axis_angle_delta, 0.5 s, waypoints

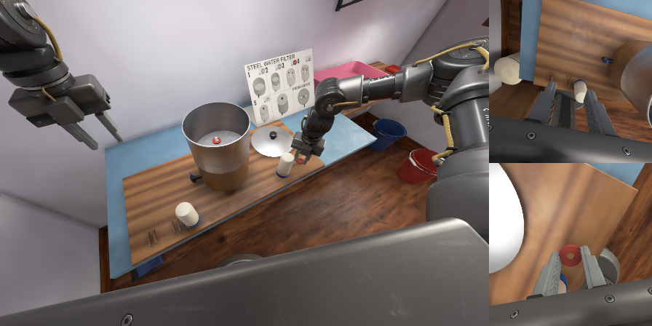R 488 -323 65, 0 0 -100, -59 -80 0, 29. L 431 242 348, 0 0 -100, 30 -95 0, 41. Base. Camera 123 -14 608, 58 -11 -81, -19 -98 0

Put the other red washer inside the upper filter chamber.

right position: -0.1 2.0 12.2; rotation: 0.02 0.01 1.00 12.2; gripper: 2.3
left position: 0.0 0.0 0.0
base: 0.0 0.0 0.0
